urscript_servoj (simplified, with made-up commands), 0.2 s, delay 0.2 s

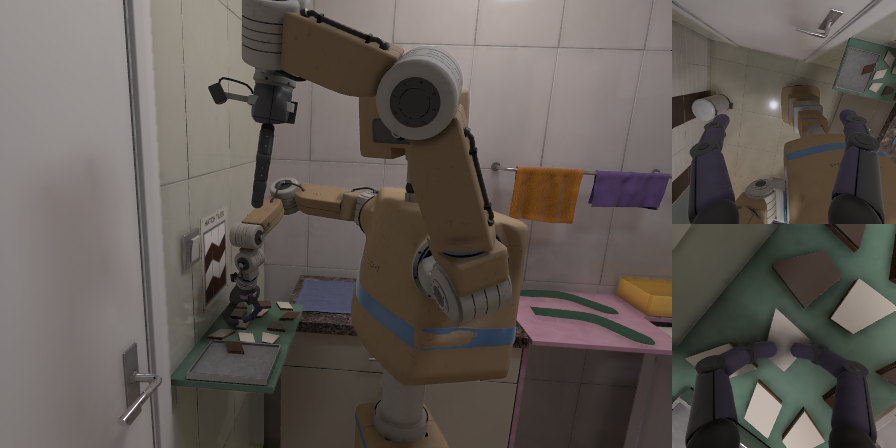R joints 96 44 -121 103 -71 -15 -59, 392 -395 8, 13 -24 -96, -88 -47 0, 14, tips 0 -16 130, 0 15 130. L joints 161 12 -147 67 80 115 14, 333 196 513, 15 0 -99, 0 -100 0, 126, tips 0 75 146, 0 -74 147. Torso joints 682. Base. Camera 329 816 604, -18 -96 -22, -98 17 4
right: servoj([1.6806, 0.7662, -2.1174, 1.7953, -1.2317, -0.2700, -1.0330])
right: rq_move(228)
right: set_thumb([0.000, -0.016, 0.130])
right: set_index([0.000, 0.015, 0.130])
left: servoj([2.8051, 0.2176, -2.5632, 1.1610, 1.3883, 2.0074, 0.2501])
left: rq_move(0)
left: set_thumb([0.000, 0.075, 0.146])
left: set_index([0.000, -0.074, 0.147])
set_torso([0.682])
set_base([0.000, 0.000, 0.0000])

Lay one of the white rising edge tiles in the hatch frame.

right: servoj([1.6820, 0.7847, -2.1115, 1.8712, -1.2581, -0.2928, -0.9762])
right: rq_move(227)
right: set_thumb([0.000, -0.016, 0.131])
right: set_index([0.000, 0.015, 0.131])
set_base([0.000, 0.000, 0.0001])
